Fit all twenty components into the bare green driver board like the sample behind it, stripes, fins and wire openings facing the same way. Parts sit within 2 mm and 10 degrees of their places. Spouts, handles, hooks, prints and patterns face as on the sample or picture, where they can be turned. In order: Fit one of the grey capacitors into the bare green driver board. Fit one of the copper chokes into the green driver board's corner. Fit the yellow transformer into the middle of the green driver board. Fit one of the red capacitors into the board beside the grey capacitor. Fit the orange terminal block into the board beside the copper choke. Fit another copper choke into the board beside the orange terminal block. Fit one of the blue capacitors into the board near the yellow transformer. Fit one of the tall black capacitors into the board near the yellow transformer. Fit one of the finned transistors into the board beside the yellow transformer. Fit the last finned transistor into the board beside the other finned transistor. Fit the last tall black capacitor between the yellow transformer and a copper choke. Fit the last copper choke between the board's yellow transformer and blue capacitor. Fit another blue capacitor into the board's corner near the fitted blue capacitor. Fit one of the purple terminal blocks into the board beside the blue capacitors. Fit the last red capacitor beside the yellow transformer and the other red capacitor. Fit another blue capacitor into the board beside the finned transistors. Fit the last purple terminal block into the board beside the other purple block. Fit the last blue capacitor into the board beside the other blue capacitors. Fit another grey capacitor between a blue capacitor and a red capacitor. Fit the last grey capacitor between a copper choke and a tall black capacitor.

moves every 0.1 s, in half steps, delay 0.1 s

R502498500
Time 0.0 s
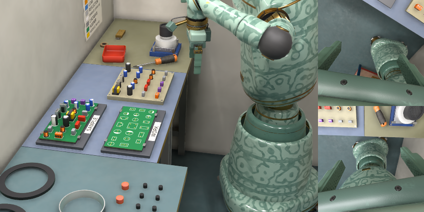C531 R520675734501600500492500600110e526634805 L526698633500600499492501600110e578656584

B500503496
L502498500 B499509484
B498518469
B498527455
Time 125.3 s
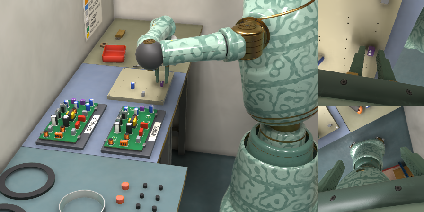C531 R539675748501600500538500592110e581636805 L500745691500600501598500482024e491683618

L502512500
L502506500
hold
L500500500
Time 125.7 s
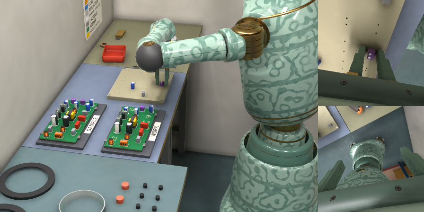C531 R539675748501600500538500592110e581636805 L500746691500600501598500482024e491684618

hold
L500500500500500500477
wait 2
L502498498
L502496498
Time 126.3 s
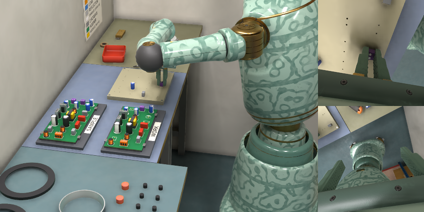C531 R539675748501600500538500592110e581636805 L500746691500600501598500482011e491684618

L500484500
L498470496500498500500
L488456479500484500500
L476452457500466500500
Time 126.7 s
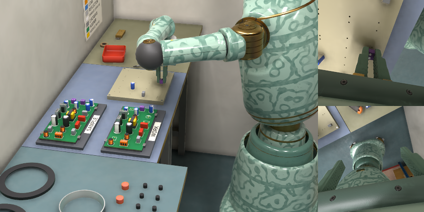C531 R539675748501600500538500592110e581636805 L499741689500600501599501487011e491680616

L464462434500450500500
L456476419498438500500
L452488413498432500500
L452496413500432500500
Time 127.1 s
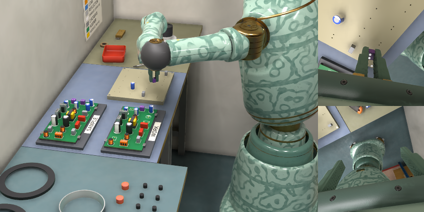C531 R539675748501600500538500592110e581636805 L490735673499600500595500530011e497675600

L452500413500432500500
L452502415498432500500
L455506421498432500500
L461510430500432500500
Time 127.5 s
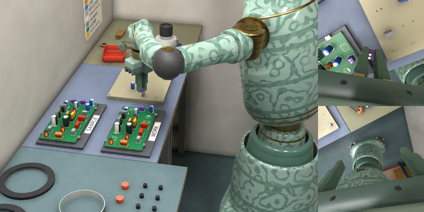C531 R539675748501600500538500592110e581636805 L480736655500600500568500573011e506675587

L469516443500432500500
L476520457498434500500
L484518474498448502500
L493516487500462502500
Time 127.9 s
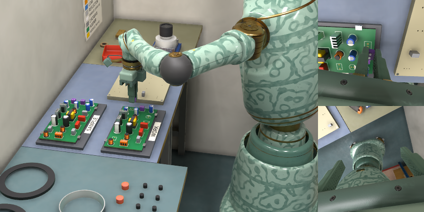C531 R539675748501600500538500592110e581636805 L474740645500600500528500596011e510676582

L499510494500480500500
L502502498500494500500
hold
hold
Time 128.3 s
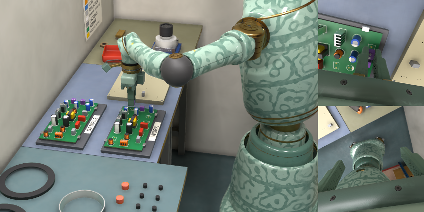C531 R539675748501600500538500592110e581636805 L474741644499600500519500598011e511677582

L500508500
L500516502
L502516502
L502514500
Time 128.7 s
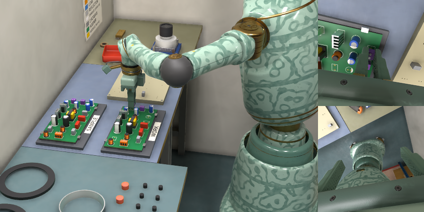C531 R539675748501600500538500592110e581636805 L474744645499600500519500598011e510677582

L502512498
L500510500
L500506500
hold
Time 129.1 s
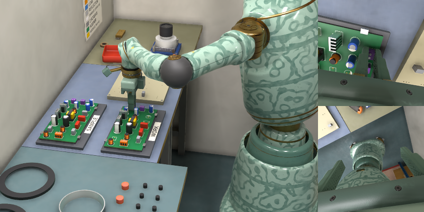C531 R539675748501600500538500592110e581636805 L474746645499600500519500598011e510678582

hold
L502500500500500500514
hold
L500498500
L500492500
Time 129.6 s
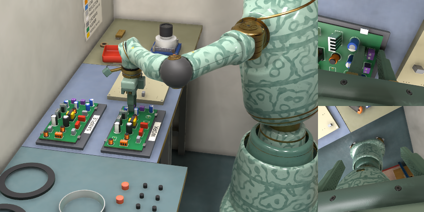C531 R539675748501600500538500592110e581636805 L474746645499600500519500598025e510678582

L502478500
L501468508e498482502
L498466538
L497468572
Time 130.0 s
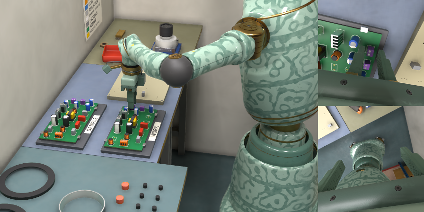C531 R539675748501600500538500592110e581636805 L474741646499600500519500598025e508675584

L497480598
L498492608
L498500602
L499504590
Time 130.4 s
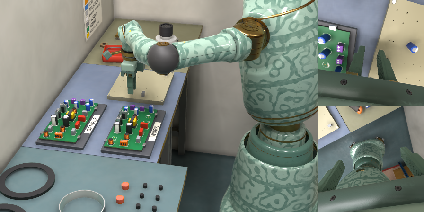C531 R539675748501600500538500592110e581636805 L473738667499600499519501598025e497673601

L499506576502498500500
L498508560
L500510540
L500510522
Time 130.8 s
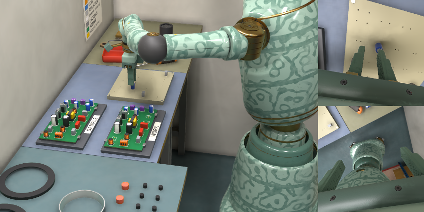C531 R539675748501600500538500592110e581636805 L473739682500600500518500598025e492673613

L501506508
hold
hold
L500498500
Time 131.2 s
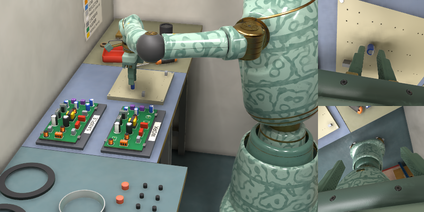C531 R539675748501600500538500592110e581636805 L473741684499600500518500598025e492674614

L500500500
L500512500500502500500
L500522500500504500500
L500522500
L502518500
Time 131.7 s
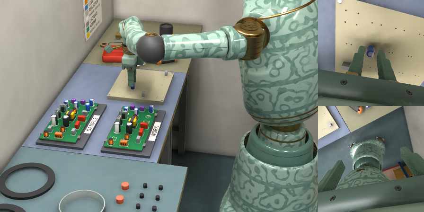C531 R539675748501600500538500592110e581636805 L472744684499600500520500598025e492676615

L502510500
hold
hold
hold
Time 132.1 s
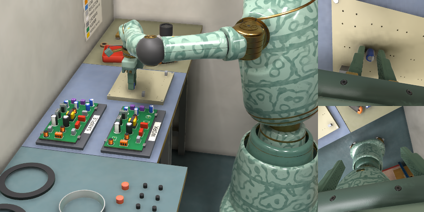C531 R539675748501600500538500592110e581636805 L473746684499600500520500598025e492677615

L502498498500500500475
hold
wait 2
L500492500
L500478500500502500500
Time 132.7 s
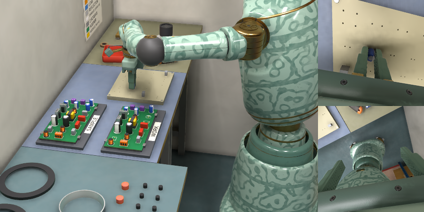C531 R539675748501600500538500592110e581636805 L473746684500600500520500598014e492677615

L505464486
L512456461
L518462433
L526474416
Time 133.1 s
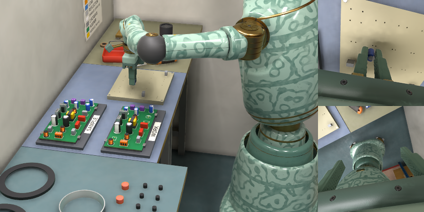C531 R539675748501600500538500592110e581636805 L474738679499600501521500598014e495673606

L529486408
L529494404
L530498402
L530502402
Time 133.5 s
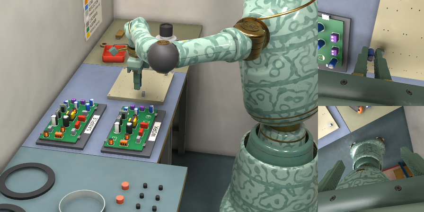C531 R539675748501600500538500592110e581636805 L480735659499600501521499598014e505673588

L529502408
L526504416
L521506428
L518508439
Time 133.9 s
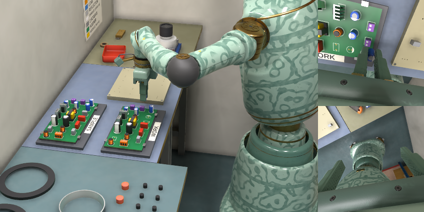C531 R539675748501600500538500592110e581636805 L486736640499600501521500598014e519676574

L514510457
L509510473
L503508486
hold
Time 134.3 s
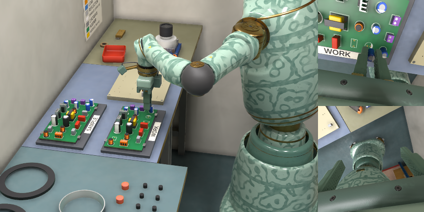C531 R539675748501600500538500592110e581636805 L488738632499600500521500598014e525677569

hold
hold
L502514500
L502528500
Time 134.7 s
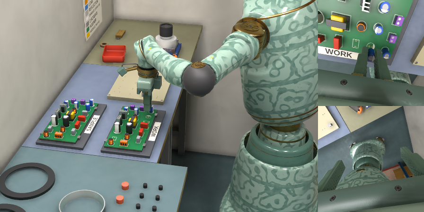C531 R539675748501600500538500592110e581636805 L488740632500600500521500598014e525678569

L502528500
L502518500
L500512500
L500510500
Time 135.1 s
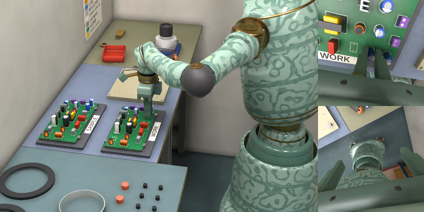C531 R539675748501600500538500592110e581636805 L488745632500600500521500598014e525678570

hold
hold
L500502500500500500513
L500500500
L502496500
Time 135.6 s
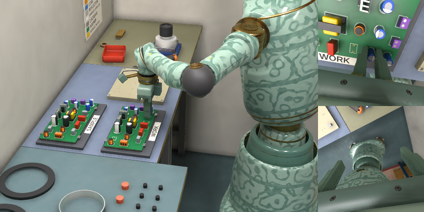C531 R539675748501600500538500592110e581636805 L488745632499600500521500598027e525678570

L502492500
L502482500
L502466502
L503448514
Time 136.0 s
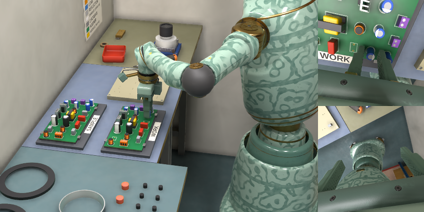C531 R539675748501600500538500592110e581636805 L488742632499600500521500598027e525678570

L507438533
L514454564e452478536
L518480588500498500500e435474552
L521494598
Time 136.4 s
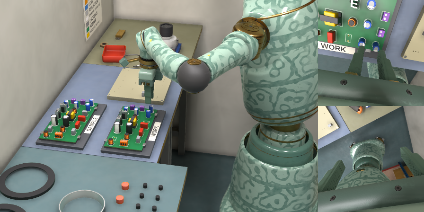C531 R539675748501600500538500592110e581636805 L490732642499600500520500598027e516674576

L523498599
L522500601
L522500603502498500500
L522500603
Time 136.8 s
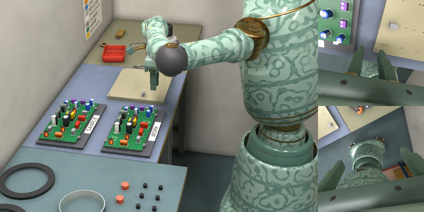C531 R539675748501600500538500592110e581636805 L494732664499600500520501598027e501670594

L520500600502498498500
L520500600
L522500603502498500500
L522502603
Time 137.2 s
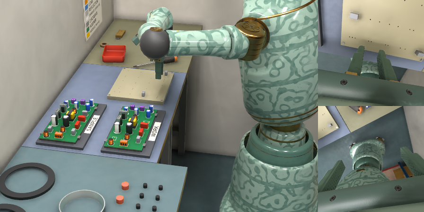C531 R539675748501600500538500592110e581636805 L499732685500600500518500598027e492666616

L521508598
L519516590502498500500
L517524578
L513532557
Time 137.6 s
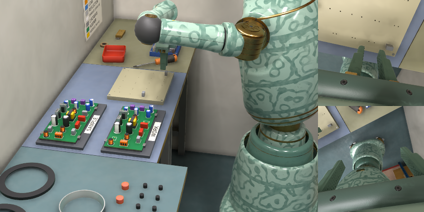C531 R539675748501600500538500592110e581636805 L503734706499600500517500599027e489667637

L506536537
L504532520502498500500
L501524508
L500512502
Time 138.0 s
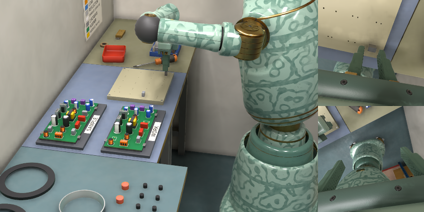C531 R539675748501600500538500592110e581636805 L505741713499600500516500599027e489671643

hold
hold
L502508500500504500500
L502518500500506500500
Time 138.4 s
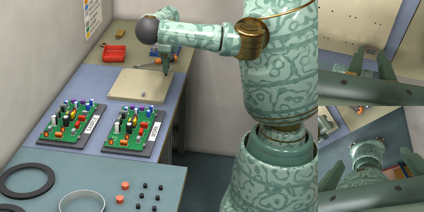C531 R539675748501600500538500592110e581636805 L505743713499600501516499599027e489672643

L500520500
L500514500
hold
L502502498
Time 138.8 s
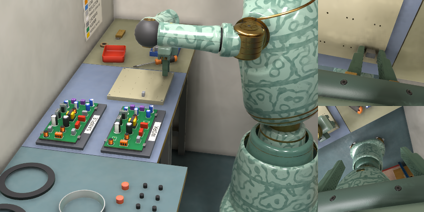C531 R539675748501600500538500592110e581636805 L505746713499600501519500598027e489675643

hold
hold
L500498500500500500474
hold
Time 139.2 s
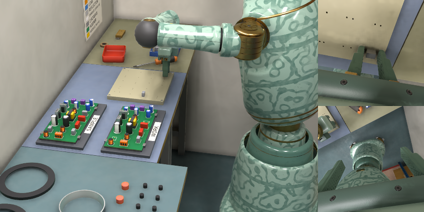C531 R539675748501600500538500592110e581636805 L505747713499600501519499598016e489675643

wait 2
L500496500
L500484498
L501468494500502500500
L497454474500512500500
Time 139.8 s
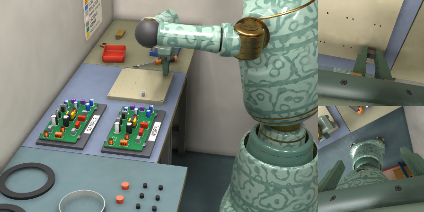C531 R539675748501600500538500592110e581636805 L504744713499600501519499598016e489672643

L491450447500524500500
L486462420498536500500
L481478404498542500500e506506398
L480488398498544500500e513518389
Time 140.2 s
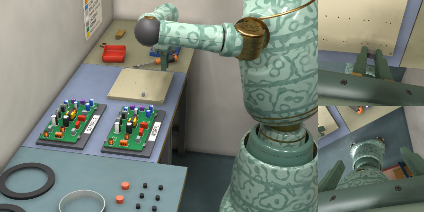C531 R539675748501600500538500592110e581636805 L502736700499600501538500592016e490670626

L480496394498546500500
L480500394498548500500
L480500394498548500500
L480500394498546500500
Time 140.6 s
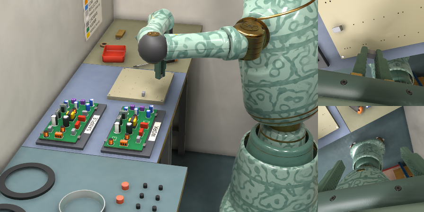C531 R539675748501600500538500592110e581636805 L497735678499600501567500574016e497674602

L480502394498546500500
L480500394498546500500
L480500394498546500500
L480502394498546500500
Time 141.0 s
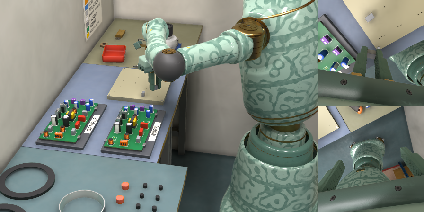C531 R539675748501600500538500592110e581636805 L493734655500600501588500547016e511677581

L480504396498546500500
L481506402500546502500
L484512412500546502500
L487516430498546500500
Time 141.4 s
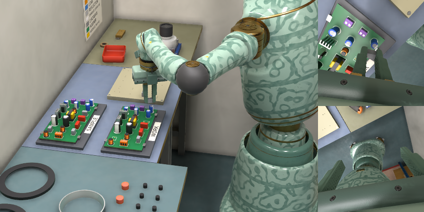C531 R539675748501600500538500592110e581636805 L489736634499600501599501515016e527678569

L491518449498544500500
L495520469498538500500
L497518486500528502500
L498510496500514502500
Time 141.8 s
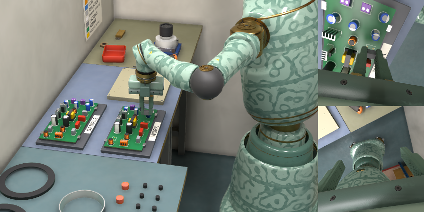C531 R539675748501600500538500592110e581636805 L487740624500600500599500485016e531678566

L500502498
hold
hold
L502508500
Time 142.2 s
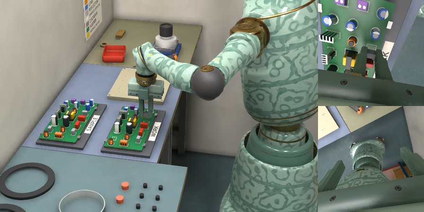C531 R539675748501600500538500592110e581636805 L487741624499600500598501481016e531678566

L502518500
L502520500
L502516500
L502512500
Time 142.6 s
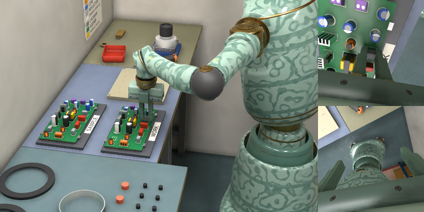C531 R539675748501600500538500592110e581636805 L487745624499600500598501481016e531679566

L500510500
hold
hold
hold
L500502500500500500510
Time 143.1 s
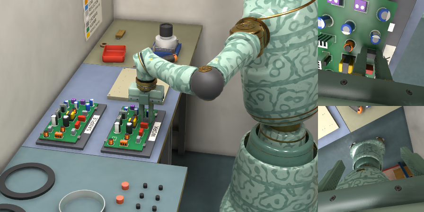C531 R539675748501600500538500592110e581636805 L487746624499600500598501481016e531679566

L500500500500500500507
L500496500
L500492500
L502480500
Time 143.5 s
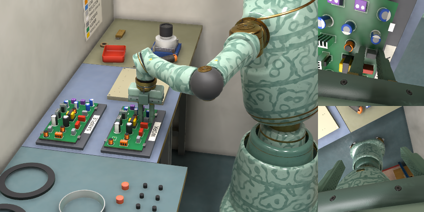C531 R539675748501600500538500592110e581636805 L487745624499600500598501481023e531679566

L501468506
L499460530500502500500
L496460560
L494474586
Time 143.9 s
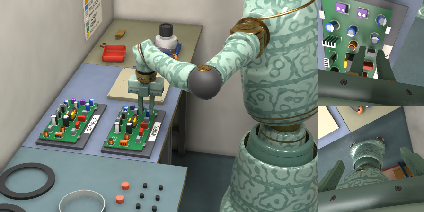C531 R539675748501600500538500592110e581636805 L487738630499600500598501480023e526678569

L492492602e418496560
L492500608
L492500606
L495506598
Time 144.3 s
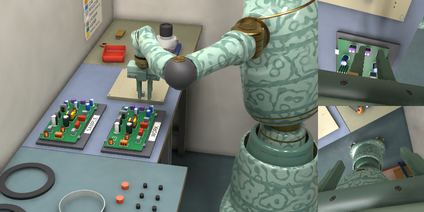C531 R539675748501600500538500592110e581636805 L485737653500600499598500480023e508678584

L496510588502502500500
L497514570
L497518554
L499520532
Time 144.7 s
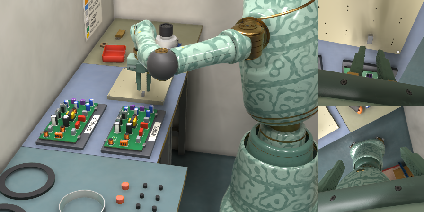C531 R539675748501600500538500592110e581636805 L484740669500600500598500479023e499679597

L498518516
L500510504
hold
hold
